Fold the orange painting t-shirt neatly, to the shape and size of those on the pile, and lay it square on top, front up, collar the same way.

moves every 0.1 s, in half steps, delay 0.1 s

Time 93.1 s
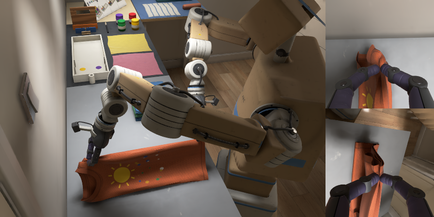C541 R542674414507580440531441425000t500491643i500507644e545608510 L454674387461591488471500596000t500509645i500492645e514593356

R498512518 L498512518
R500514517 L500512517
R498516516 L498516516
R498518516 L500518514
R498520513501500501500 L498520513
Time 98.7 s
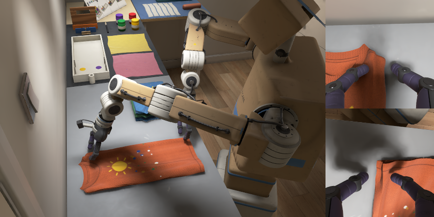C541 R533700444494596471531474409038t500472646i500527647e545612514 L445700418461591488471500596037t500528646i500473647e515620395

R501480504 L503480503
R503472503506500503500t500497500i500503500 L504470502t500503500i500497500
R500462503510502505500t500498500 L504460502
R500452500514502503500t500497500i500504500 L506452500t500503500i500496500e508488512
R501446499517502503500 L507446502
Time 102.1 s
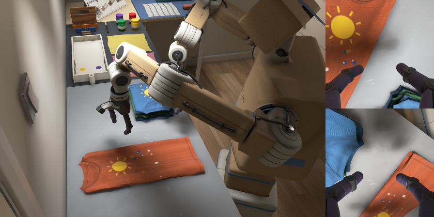C541 R519678461494599488571496429055t500464646i500535647e552591513 L474678431495600507430492571055t500536646i500465647e516600387

R479492525503478503500 L549492517515478483500e491498470
R481492524504478502500 L549492517515480483500e491498467
R482492522504478502500 L546494514515480483500e490504466
R484494521501480501500 L542496512513482485500
R484496521501482501500 L539496512512484486500
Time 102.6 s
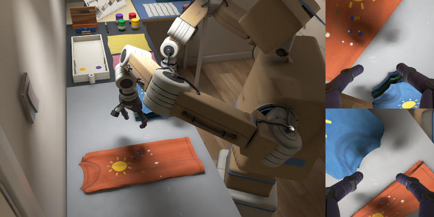C541 R514677467495599489583498444055t500464646i500535647e553589513 L485676436506598519417494556055t500536646i500465647e513599377

R487496518501484501500 L536494512510486488500
R490496515504488502500 L531496509509486489500
R491496511503490500500 L527496508507488490500
R496496507501494501500 L515496505506494495500
L507498502503498497500
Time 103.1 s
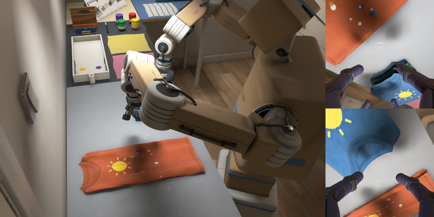C541 R509676472496599491590500457055t500464646i500535647e553588513 L494676439513594530409499542055t500536646i500465647e511602370

hold
R503498500500500500500
hold
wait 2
L501498501
hold
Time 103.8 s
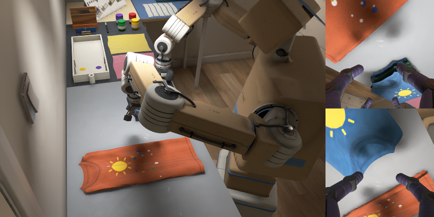C541 R509676472496599491591500458055t500464646i500535647e553588513 L495676440514594531409500541055t500536646i500465647e510603369

hold
L501496499
hold
B500499502
L503498500 B501497510
B502493522
B504489535
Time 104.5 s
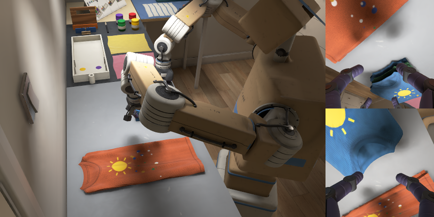C541 R509676471496599490591500459055t500464646i500535647e552588513 L494676439514594532408500540055t500536646i500465647e511603369

R503498500 B505486547
B506483557
B508480567
B509477574
B509477577
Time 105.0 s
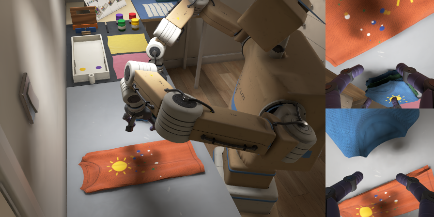C541 R501676461497599490597500476055t500464646i500535647e536588510 L493676427508594534403500523055t500536646i500465647e522603361

B509475582
B509476580
B509477577
B509478573
B508480566
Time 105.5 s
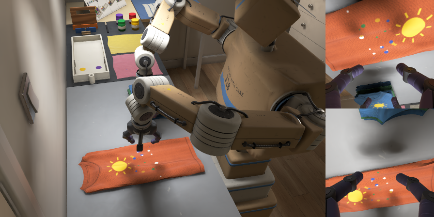C541 R494676444500599490600500504055t500464646i500535647e514588500 L495676409498594534400500495055t500536646i500465647e542603353

B507482559
B505485548
B504488538
B502493524
hold
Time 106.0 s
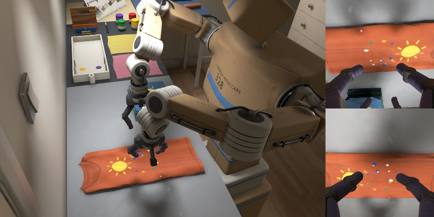C541 R491676430503599490597500524055t500464646i500535647e500588490 L500676396492594533403500476055t500536646i500465647e556603351

hold
hold
hold
R501502501 L501502501
R501506501 L501506501
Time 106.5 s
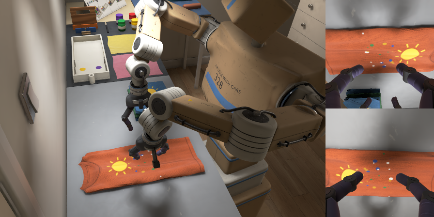C541 R491676429503599490597500526055t500464646i500535647e499588489 L501676395491594533403500474055t500536646i500465647e558603351

R501514501 L503514500
R501520501 L501520499
R501528499 L501528499
R500530497 L500532497
R500534500 L500534497
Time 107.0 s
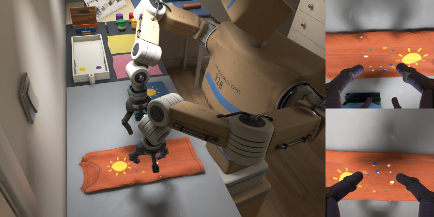C541 R491682429503599490597500526055t500464646i500535647e498591488 L500682395491594533403500474055t500536646i500465647e557606351

R500536500 L500536497
R500540500 L500538497
R499538499 L500538497
R499538499 L503538497
R500534500 L501534499
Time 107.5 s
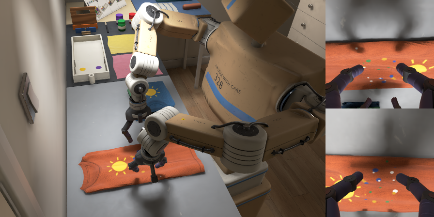C541 R490692428503599490597500526055t500464646i500535647e496598485 L500692394491594533403500474055t500536646i500465647e556612350

R500528500 L500530497
R501524499 L501524499
R500516500499498501500 L503516500
R501510501 L503510500
hold
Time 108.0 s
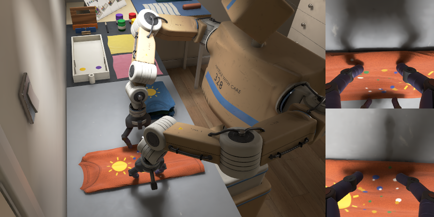C541 R490699427503599490596500526055t500464646i500535647e495603484 L500699393491594533403500474055t500536646i500465647e555616350

L501498501
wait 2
R501498501
R501504501 L503502500
R503508503 L503508500
R503510503 L501512501
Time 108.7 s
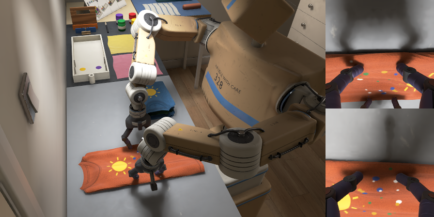C541 R490700427502599490596500526055t500464646i500535647e495604484 L500700393491594533403500474055t500536646i500465647e555617350

R501512501 L503512503
R501510501 L503512503
R501508501 L504510502
R501506501 L503508500
Ri500501500 Li500499500
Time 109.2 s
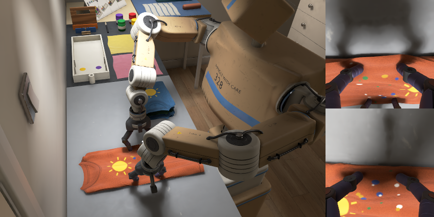C541 R490703428502599490596500526055t500464646i500535647e495606483 L500703393491594533403500474055t500536646i500465647e555619351

L501504501
R501504501
hold
Rt500499500
Ri500501501
Lt500501500
R503502503
Li500500501
Rt500499501
hold
Rt500500501i500500501
Rt500508499i500489499 Lt500492499i500512498
Rt500515496i500478495 Lt500484497i500523495
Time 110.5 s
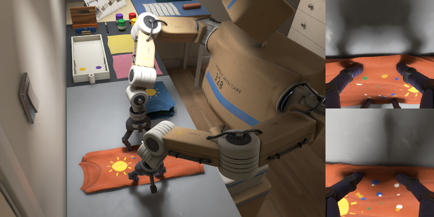C541 R490703428502599489596500526055t500464646i500535646e495606483 L499703393491594533403500474055t500536646i500464646e555619351

Rt500518496i500475494 Lt500479495i500529492
Rt500511498i500484496 L504502502t500486497i500518496
Rt500502500i500498500 Lt500494500i500506500
Rt500492503i500512504 L504500502t500499502i500498503
Rt500488503i500518505 Lt500500502i500496503
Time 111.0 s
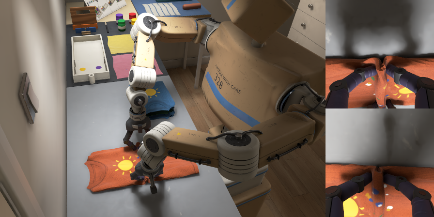C541 R490703428502599490596500526017t500480643i500514642e495606483 L499704393491594533403500474011t500517643i500489642e555620351

Rt500488503i500517504 L504504502i500496503
Rt500490502i500515502 Lt500501502
R501502501t500492501i500512501 Lt500502502i500496502
Ri500510502
Rt500499500i500503501
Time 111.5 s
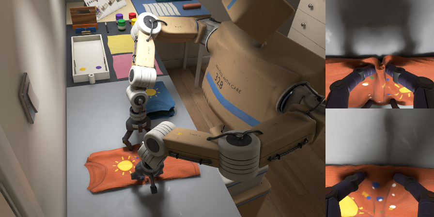C541 R490703428502599489596501526049t500466646i500532646e495606483 L499703393490594533403499474013t500516644i500486644e555620350

R501504501t500511498i500485498 L503504503t500505502i500494502
Rt500523494i500468490 Lt500510502i500489502
Rt500532488i500456480 Lt500513502i500485502
R501500501t500522492i500470487 L504504502t500513502i500486502
R501498501t500510498i500490498 Lt500512501i500487502
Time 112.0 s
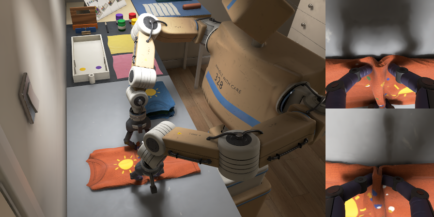C541 R490704428502599490596500526003t500486641i500506638e495607483 L499703393490594533403499474029t500523645i500478645e555619351

R501500501t500504501i500498502 L504504502t500510501i500489502
R501502501t500502501i500500502 Lt500508501i500490502
Rt500501501i500501502 Li500491502
R501504501t500499502i500503503 Li500491502
Rt500498502i500503503 Lt500499500i500501500
Ri500503502 L504504502t500493499i500510498
R504504502i500503502 Lt500488497i500517496
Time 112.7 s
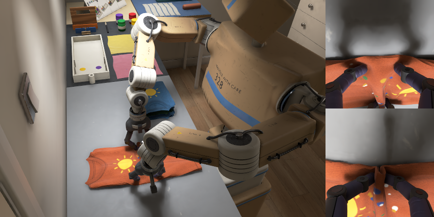C541 R490703428502599489596501526007t500487643i500511644e495607483 L499703393491594533403500474043t500532646i500472646e555619351

L503502500t500489498
Rt500497502i500504502 L503502500i500508499
R503502503t500494502i500506502 Lt500498501i500501501
Rt500489502i500512502 L504502502i500498502
Rt500486502i500515502 L504504502t500500501i500497502
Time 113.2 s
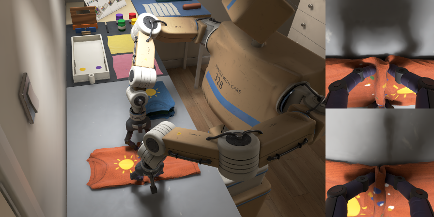C541 R490703428502599490596501526008t500487644i500512644e495606483 L499703393491594533403500474017t500520643i500487643e555620351

R501504501t500487502i500514502 Lt500501501
Rt500489502i500513502 Li500497502
Rt500491501i500511501 Li500496502
R503504503t500492501i500510501 Lt500502502
Rt500497501i500504501
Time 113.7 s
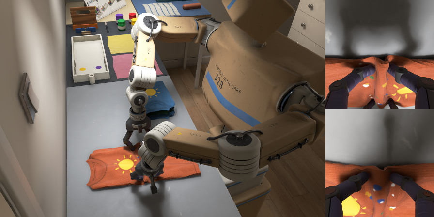C541 R490703427502599489596501526036t500473645i500526646e495606483 L499703393490594533403499474018t500520644i500485644e555620350

Rt500509499i500487498 L504504502t500503501i500495502
R501502501t500521494i500471491 Lt500505501i500492502
Rt500530487i500459480 Lt500506501i500491502
R501502501t500523491i500470485 Li500490502
R501500501t500511497i500486495 L504502502t500506502i500490502
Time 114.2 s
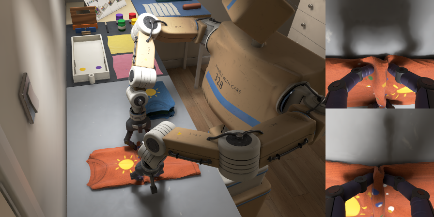C541 R490703427502599490596500526003t500487641i500507640e495607483 L499703393490594533403499474023t500522645i500482645e555620350

R503500503t500505500i500494500 Li500490502
R503502503t500502501i500498501 Lt500505502i500491502
Rt500501501i500500502 Li500492502
R501504501t500500501i500501502 L501506501t500504501
Rt500499501i500502501 Lt500501500i500496501
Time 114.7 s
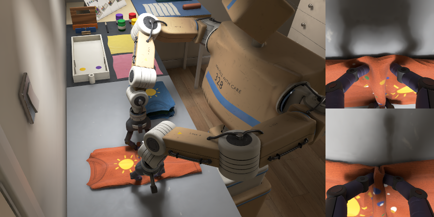C541 R490703428502599489596501526005t500487643i500509643e495607483 L500703393491594533403500474034t500525646i500474646e555619350

Rt500496502i500504502 L504504502t500492498i500511498
Rt500492502i500509502 L504504502t500483494i500524492
Rt500489503i500512503 Lt500475490i500535485
R503502503t500489503i500513503 Lt500482493i500525489
Rt500489503i500512503 L501500501t500493499i500509498
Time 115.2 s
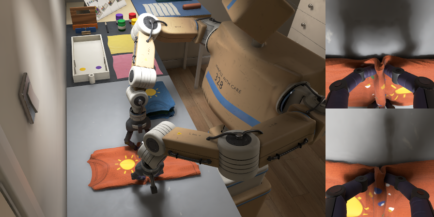C541 R490703427502599489596501526013t500485644i500514644e495607483 L500704393491594533403500474004t500512642i500491641e555620351

Rt500490503i500511503 Lt500497500i500504500
Rt500491502i500510502 L503502503t500499501i500501501
Rt500492502i500509502 L503504503t500500501i500500501
R501504501i500508502 Lt500501502i500498502
Rt500497501i500504501 Li500497502
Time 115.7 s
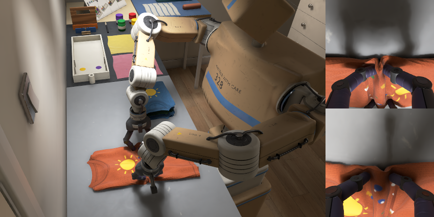C541 R490703427502599489596501526032t500475646i500524646e495606483 L499704393491594533403500474005t500512643i500490643e555620351

Rt500511497i500484496 Lt500503502i500496502
R503504503t500524491i500467486 Lt500507502i500493502
Rt500531485i500458477 L504504502t500510502i500491502
Rt500521491i500472485 Lt500510502i500491502
Rt500513496i500483493 Lt500510503i500491503
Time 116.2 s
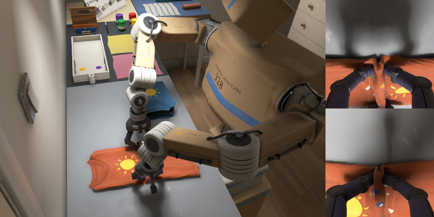C541 R490704427502599490596500526003t500488642i500507641e495607483 L499703393491594533403500474011t500514644i500486644e555620351

R501500501t500507499i500491498 L503504500t500509503i500491503
R501502501t500504500i500495500 Lt500509502i500491503
R501504501t500502500i500497500 L503504500t500508502i500492503
Rt500501501i500499501 Li500492502
Rt500500501i500500501 Lt500502501i500496502
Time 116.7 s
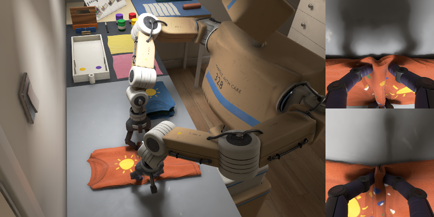C541 R490703427502599489596501526004t500488644i500509643e495607483 L499703393491594533403499474026t500523646i500480646e555619351

Rt500498501i500502501 L504504502t500490497i500514496
R503504503t500495502i500506502 Lt500479492i500529487
Rt500492502i500508502 Lt500472487i500538479
Ri500508502 Lt500482492i500524487
R501502501t500491502i500508502 L503500503t500489496i500514494
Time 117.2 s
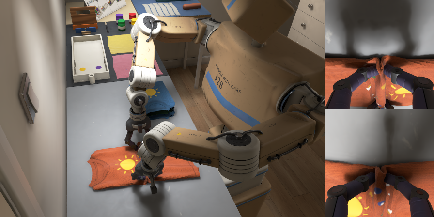C541 R490703427502599489596501526011t500486644i500513645e495606483 L500704393491594533403500474002t500512642i500493642e555620351

Rt500492503i500508503 L501502501t500494499i500507498
Rt500493503i500508503 Lt500497500i500504500
R503504503t500494502 L504504502t500499500i500502500
Rt500494502i500507502 Lt500500501i500500501
Rt500498501i500503501 Lt500500501i500500501
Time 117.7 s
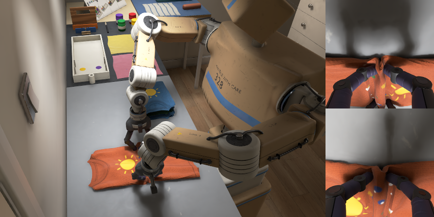C541 R490703427502599489596501526021t500481646i500518646e495606483 L500703393490594533403499474004t500513644i500492644e555620351

R500504503t500508498i500489497 L501504501t500501501i500498501
Rt500517493i500476490 Lt500503502i500495502
R503502503t500523489i500467483 L503504503t500505502i500493502
Rt500518492i500475487 Lt500504502i500496502
R503500503t500516493i500478489 L504504502t500500501i500503500
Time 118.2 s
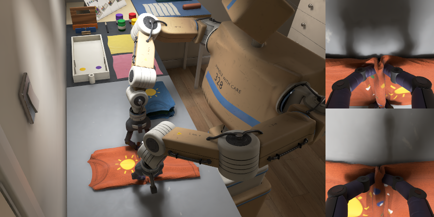C541 R490703427502599490596501526003t500489643i500508643e495607483 L499703393491594533403500474007t500513644i500489644e555620351

R501502501t500515494i500480490 L504502502t500495498i500510497
Rt500513494i500482491 Lt500490496i500517493
R501504501t500511496i500485493 Lt500491497i500513495
Rt500508497i500488495 Lt500494498i500508497
Rt500510496i500485493 L504504502t500493498i500509496
R503502503t500518491i500474485 Lt500487494i500518491
Rt500522488i500469480 Lt500484493i500523488
R503504503t500524486i500467478 Lt500476487i500533478
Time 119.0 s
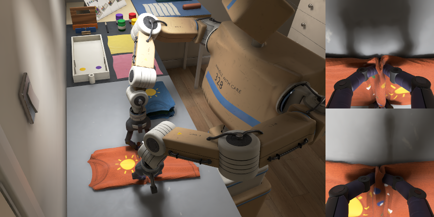C541 R490703428502599489596501526002t500489644i500508643e495607483 L499703393490594533403499474002t500511644i500492644e555620350

Ri500466478 Lt500475485i500535476
Rt500524486 Lt500474485
hold
hold
hold
L503504500
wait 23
R501498501501500499500 L504500502499498499500
R503494500503500497500 L504496502
R503492500 L503492500
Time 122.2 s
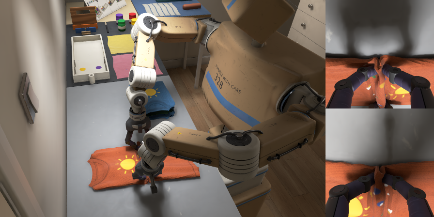C541 R490703428503599490596500526002t500490643i500508643e495607483 L500703393491594533404500473001t500510644i500493644e555620351

R501490501 L503490500499500499500t500475486
R503490503t500517492i500475486 L501490501t500482491i500526485
R503490503t500501499i500495498 L503492503t500498498i500505497
R501492501t500490502i500511502 L504492502t500510502i500488502
R501492501t500488502i500514502 L503492500t500512502i500485502
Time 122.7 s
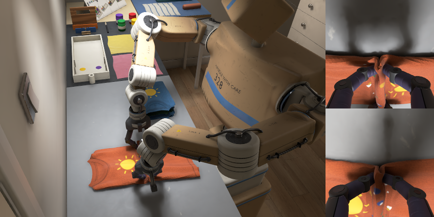C541 R490701427503600491596499526005t500488644i500509644e495606483 L500702393491594532404500473004t500512644i500492644e555618351

Rt500489502i500515503 L501492501t500512502i500484502
R503494503t500495501i500507502 L503492503t500505501i500493502
R503494500t500499500i500502500 L503494506t500501500i500498501
R503494494t500501500i500499500 L501494507t500498500i500501500
R506496489 L498496513
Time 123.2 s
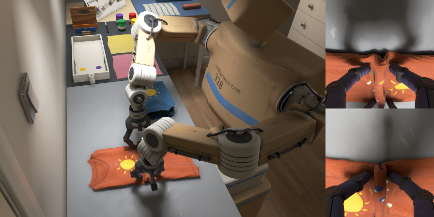C541 R490700427503600491596499526029t500477646i500523647e495605483 L500701393492594532404500473030t500523646i500477647e555618351

R508498485t500501500i500499500 L497496520
R508498482 L497498523
R508500482 L497500523
R506502486 L498502518
R505504490 L500504511
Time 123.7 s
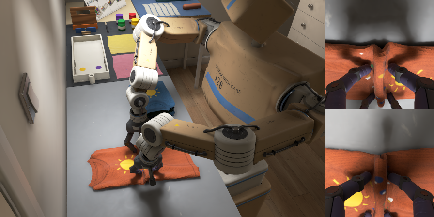C541 R492701423503600491596499526028t500478646i500522647e497606479 L498701398492594532404501473027t500522646i500478647e553618354

R502506496 L501506504
R503506500 L503508503
hold
R503500503
hold
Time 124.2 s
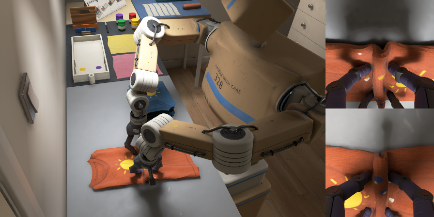C541 R492702422503600491596499526028t500478646i500522647e498607477 L498702399491594532404500473027t500522646i500478646e552619355

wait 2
R501500501 L503500500
L503502500
R501502501 Lt500501500
L501502501
R503502503
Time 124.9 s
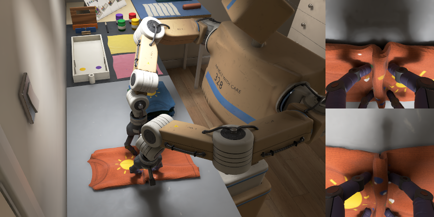C541 R492703422503600491596499526027t500478646i500522647e498607477 L498703399491594532404500473027t500522646i500478646e552619355

Ri500499500
Rt500508497i500487496 L504502502t500492497i500513496
Rt500517494i500476490 Lt500483494i500525490
R501502501t500521491i500470485 L503502500t500477490i500533484
R501500501t500513495i500482492 Lt500485494i500521490
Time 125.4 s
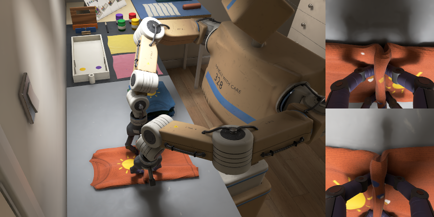C541 R492703422503600491596499526006t500487643i500509642e498608477 L498703399491594532404500473004t500512642i500491642e552620355

Rt500507498i500491497 L503500503t500492498i500512496
R503500503t500503500i500496500 L503502503t500496500i500507499
R501502501t500502501i500498501 Lt500498501i500504500
Rt500501501i500500501 Lt500499501i500502500
Rt500500501i500500501 Li500501501
Ri500500501 Lt500500501i500500501
Rt500498501i500501501 Lt500501501i500499501
Rt500496501i500504501 Lt500504501i500496501
Rt500495502i500506502 Lt500506501i500494501
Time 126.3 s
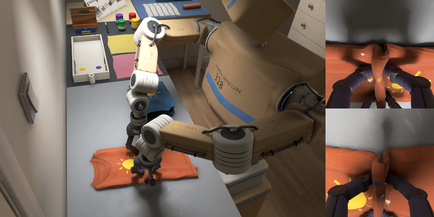C541 R492703422503600491596499526008t500487644i500512645e498608477 L498703399491594532404500473006t500512645i500489645e552620355

Rt500495502 Lt500506502i500494502
Rt500495502i500506502 Lt500507502i500494502
R503502503t500497501i500502501 Lt500504502i500497501
Rt500502500i500495499 Lt500499500i500504499
R500502503t500506498i500489496 Lt500494498i500511496
Rt500510496i500484493 L503502500t500491497i500516494
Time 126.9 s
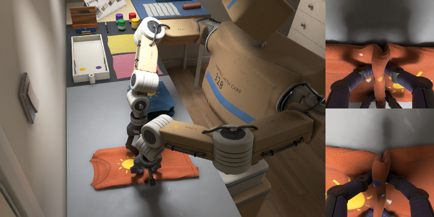C541 R492703422503600491596499526011t500486645i500513645e498608477 L498703399491594532404500473010t500514644i500487645e552620355

Rt500511496i500483493 Lt500489496i500517493
Rt500515493i500478489 Lt500485493i500522488
Rt500519491i500473485 L504502502t500482491i500526485
Rt500524487i500466478 Lt500478488i500532479
R503502503t500525486i500466477 Lt500477488i500533479
hold
Lt500477487i500534478
Rt500525486i500465477 L504504502t500476487i500535477
Lt500476486
hold
L504502502
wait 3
R503496503 L504496502
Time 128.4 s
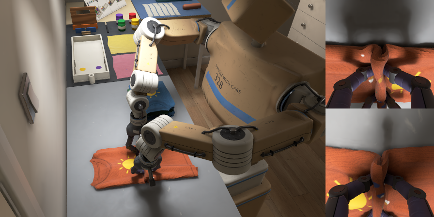C541 R492703422503600491596499526003t500489644i500509644e498608477 L498703399491594532404500473002t500510643i500491644e552620355

R503488503499500501500 L504490502501502501500
R503482503 L501482501i500535476
R503478503 L501476501
R501474501 L501474501
R501472501 L504474502
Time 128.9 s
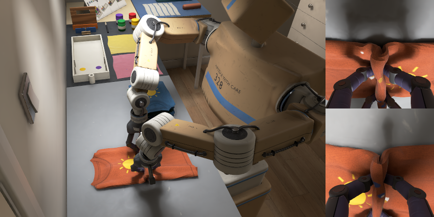C541 R492700422503599490596500526003t500489644i500509644e498606478 L498700399491594533403500474002t500510643i500491644e553618354

R501470501 L503470500
R503470503 L501468501
R501468501 L503468503
R501468501 L503468503
R503466500 L503466500
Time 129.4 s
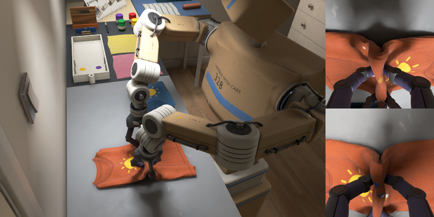C541 R492692422503599490596500526003t500489644i500509644e498601479 L498693399491594533403500474002t500510643i500491644e553614354

R503468503 L503468500500500497500
R503468503 L501466501
R501468501 L503468503500500500500
R501468501 L504468502
R501468501 L503470500
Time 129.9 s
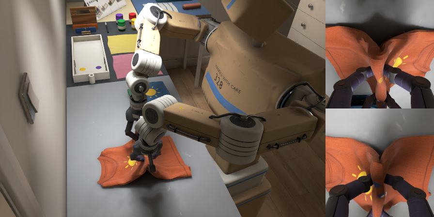C541 R492685422503599490596500526003t500489644i500509644e499597481 L498685399491594533403500474002t500510643i500491644e554609354

R503470503 L501470501
R503472503 L503472503
R503474503 L503474503
R501476501 L501476501
R501480501 L501478501
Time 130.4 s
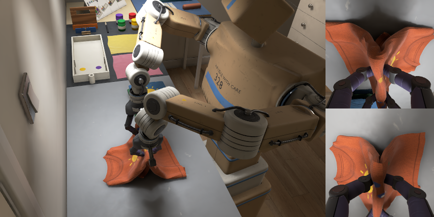C541 R492678422503599490596500526003t500489644i500509644e501593481 L498678399491594533404500474002t500510643i500491644e555605355

R503482500 L504482502
R504488502 L504488502
hold
hold
hold
